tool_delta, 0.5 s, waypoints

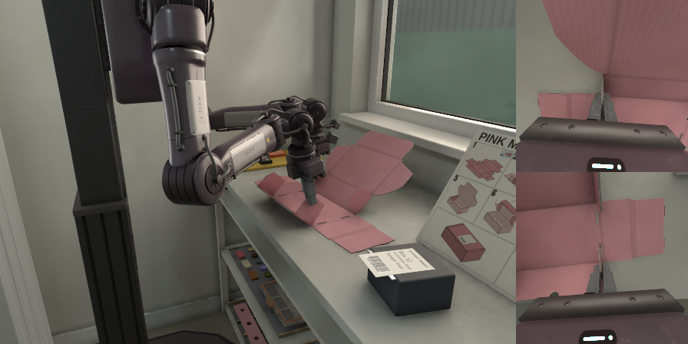R 128 397 924, 18 98 5, 41 -3 -91, 4. L 177 416 1195, 6 100 6, 41 3 -91, 3. Base. Camera 477, -1 32 95, 100 3 0

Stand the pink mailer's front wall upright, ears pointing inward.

R530499532503502502499 L480502499498529501501 B500500500
